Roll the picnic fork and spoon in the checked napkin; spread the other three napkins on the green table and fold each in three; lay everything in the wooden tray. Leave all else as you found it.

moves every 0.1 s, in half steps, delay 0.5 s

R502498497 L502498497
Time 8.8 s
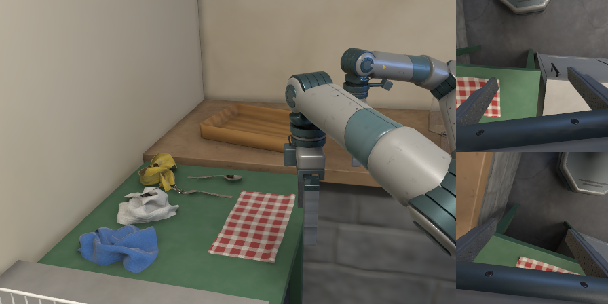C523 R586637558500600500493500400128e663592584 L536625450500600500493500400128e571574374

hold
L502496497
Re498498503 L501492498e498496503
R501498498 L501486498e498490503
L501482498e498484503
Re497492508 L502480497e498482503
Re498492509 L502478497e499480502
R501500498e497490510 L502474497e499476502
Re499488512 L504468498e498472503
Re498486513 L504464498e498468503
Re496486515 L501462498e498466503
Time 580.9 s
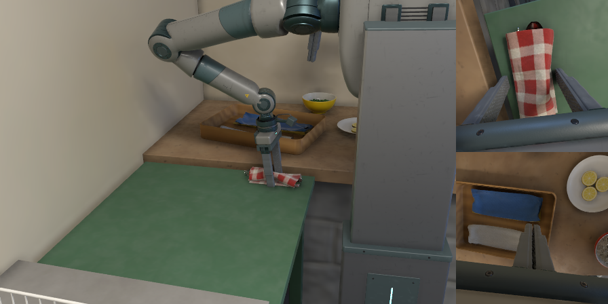C523 R576594680491598518584518449002e656518625 L534672594512599497465502406086e458556598

L503500502502500497496
hold
L503500502503500500496
hold
L503500502503500500496
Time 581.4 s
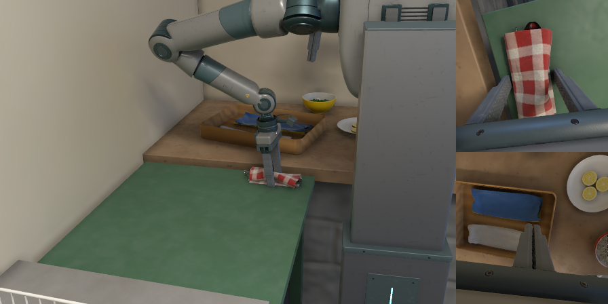C523 R576594680491598518584517449002e656518625 L534672593511599496465500406079e458556599

hold
L503500500501500498496
L503500500
L503500500503500500496
hold
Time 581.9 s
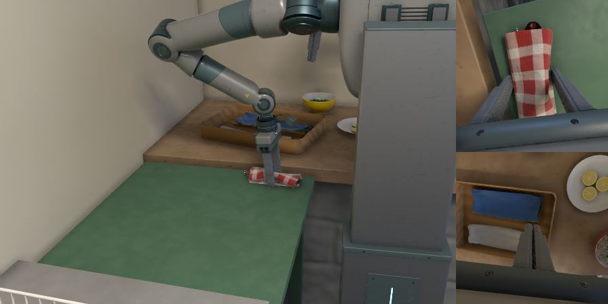C523 R576594680491598518584518449002e656518625 L534672593512599496465501406072e458556598

L503502500503500500496
hold
L503500500501500498496
hold
L503500502501500498496
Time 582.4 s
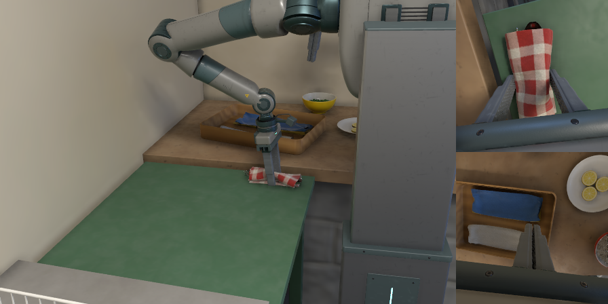C523 R576594680491598518584517449002e656518625 L534672593512599496465501406063e458556598

L503502502
L503502502503500500496
L503500500503500500500
L503500500503500500496
hold
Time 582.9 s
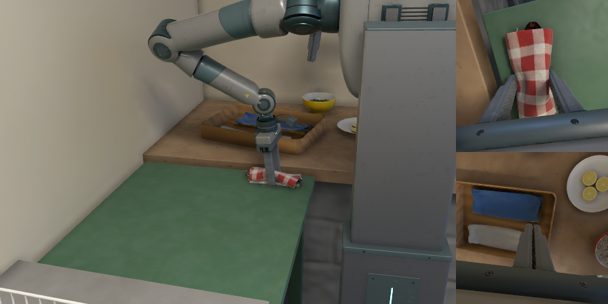C523 R576594680491598518584518449002e656518625 L534672593512599497465501406056e457556598

L503502500501500498496
hold
L503500500500500500496
hold
L503500502501500498496
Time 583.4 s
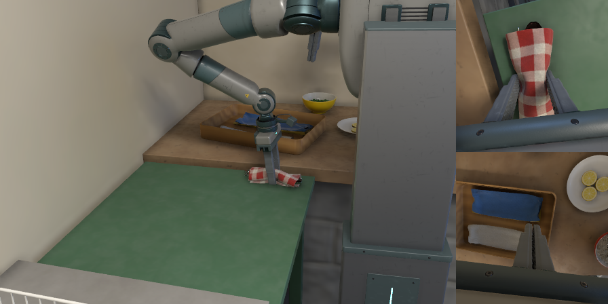C523 R576594680491598518584518449002e656518625 L534672594512599497465501406047e457556598

L503500500501500498500
L503500500503500500496
hold
L502502497500500500496
hold
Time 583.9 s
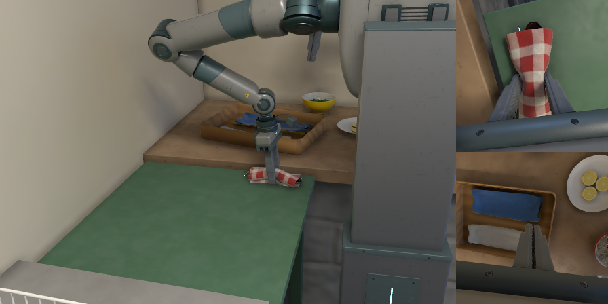C523 R576594680491598518584518449002e656518625 L534672594512599497465501406037e458556598

L501502498500500500496
L501500498
L503500500503500500496
hold
L502502497501500498496
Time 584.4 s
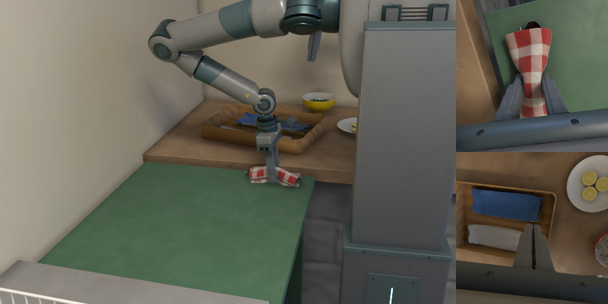C523 R576594680491598518584518449002e656518625 L534672594512599497465501406031e458556598

hold
L501502498500500500496
L501500498
L504500501500500500496
hold
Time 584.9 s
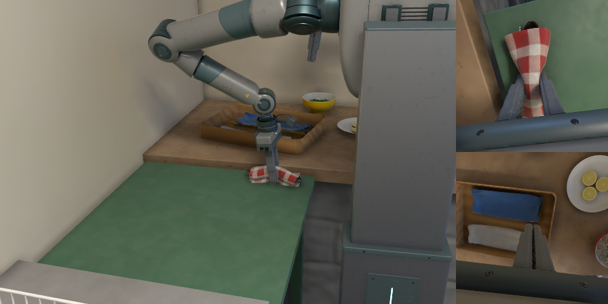C523 R576594680491598518584517449002e656518625 L534672594512599497465502406022e457556598

L503500500501500498496
hold
L502502497501500498496
L501502498500500500500
L501502498500500500497
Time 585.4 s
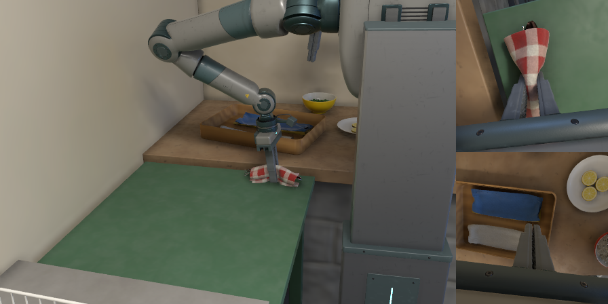C523 R576594680491598518584518449002e656518625 L534672594512599497465501406016e458556598

hold
L501500498502500501497
hold
L501500498500500500497
L501502498
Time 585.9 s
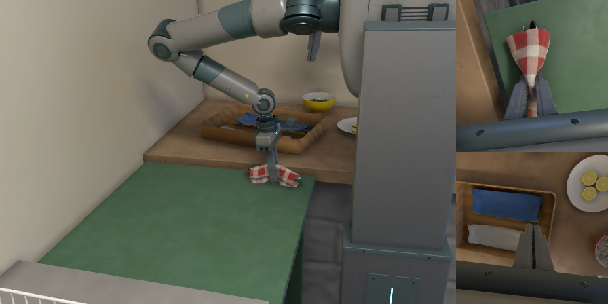C523 R576594680491598518584518449002e656518625 L534672594512599497465502406013e457556598

hold
hold
L501500498
hold
hold
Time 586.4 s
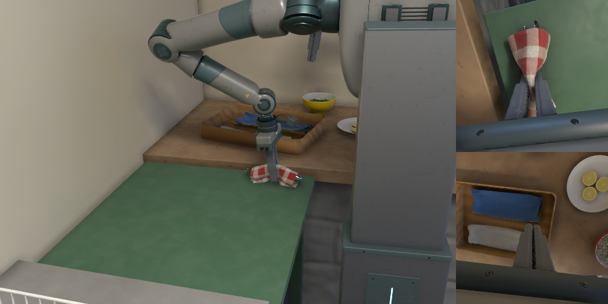C523 R576594680491598518584517449002e656518625 L534672594512599497465501406011e457556598

hold
hold
L501502498
hold
hold
L501500498
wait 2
L501488498
L501478498
L501468498498500499500
L501464498
L499460502
L500458503498500499500
L499458504
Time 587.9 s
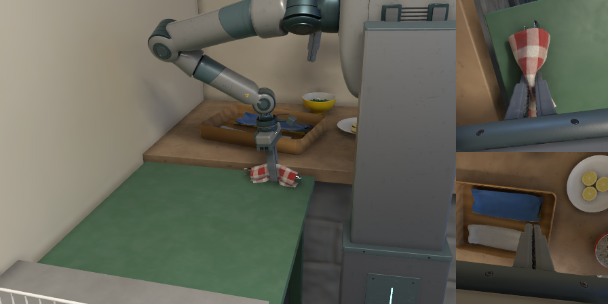C523 R576594680491598518584517449002e656518625 L534671594512599497465501406011e457556598

L499458504500500497500
L498458506
L498460506500500497500
L499472504
L503484500
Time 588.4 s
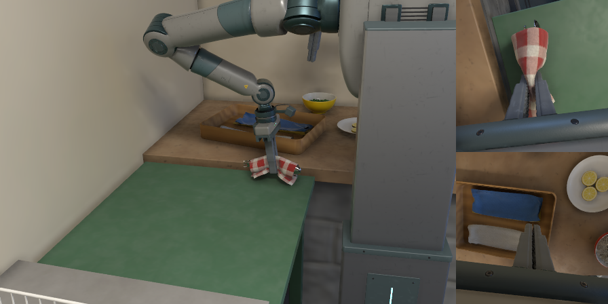C523 R576594680491598518584518449002e656518625 L534664595513599496465501406011e455552595

hold
hold
hold
hold
L498484513500502500500
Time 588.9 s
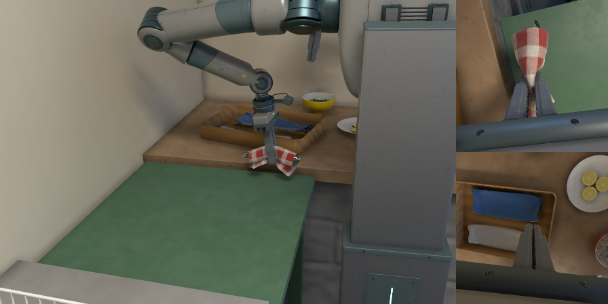C523 R576594680491598518584518449002e656518625 L534656596515599495465501406011e452546591

L496468529
L493456545
L495454549500502500500
L496456552
L496458555500502500500
L495462559502502501500
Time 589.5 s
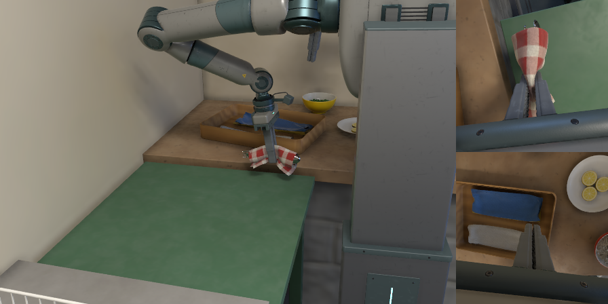C523 R576594680491598518584517449002e656518625 L533655597515599495465501406011e451545590

L496468565502504501500
L498472569
L499476574502504501500e516492532
L501478576500504503500
L499478577500506503500
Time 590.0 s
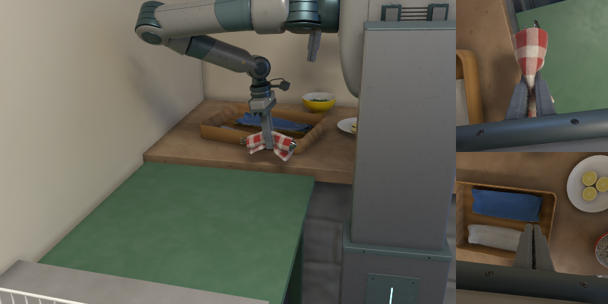C523 R576594680491598518584517449002e656518625 L532647609515599495463500407011e450541589

L498480576
L498482576502504501500
L498486576503504502500
L498490579503506502500
L500494580
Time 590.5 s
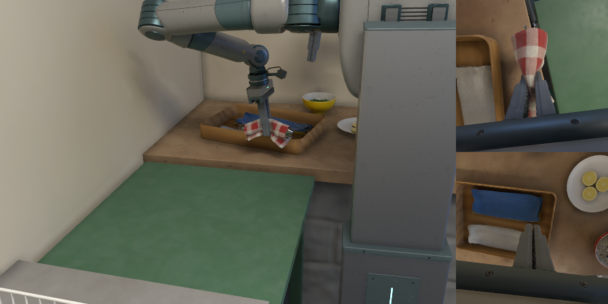C523 R576594680491598518584517449002e657518625 L531642622514599495461501408011e452540593

L499496582502506501500e529496547
L499498582
L497498580502506501500
L497498580
L497498580502506501500
